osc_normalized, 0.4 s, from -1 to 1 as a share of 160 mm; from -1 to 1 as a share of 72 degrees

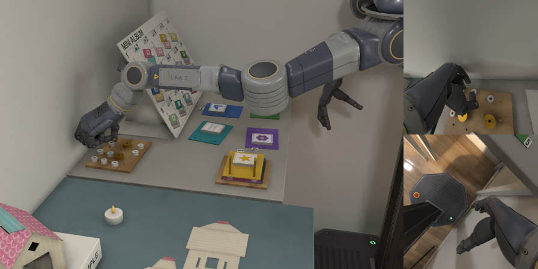R 103 -169 761, -65 4 -76, 76 7 -64, 96, tips 15 -12 123, 21 106 124, 4 106 125, -13 107 122, -28 104 102. L 749 294 833, 11 -21 -97, -87 -49 1, 12, tips 17 -28 106, 18 -66 107, 6 -43 74, -10 -40 66, -22 -39 60. Base. Camera 273 1249 1401, 19 -87 -46, -98 -21 0

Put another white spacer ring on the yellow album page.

[0.000, 0.000, 0.000, 0.000, 0.000, 0.000, -1.00, 0.000, 0.000, 0.000, 0.000, 0.000, 0.000, 0.000, 0.000, 0.000, 0.000, 0.000, 0.000, 0.000, 0.000, 0.000, 0.003, 0.005, -0.047, 0.000, 0.000, 0.000, 0.75, 0.000, 0.000, 0.000, 0.000, 0.000, 0.000, 0.000, 0.000, 0.000, 0.000, 0.000, 0.000, 0.000, 0.000, 0.000, 0.000, 0.000, 0.000]
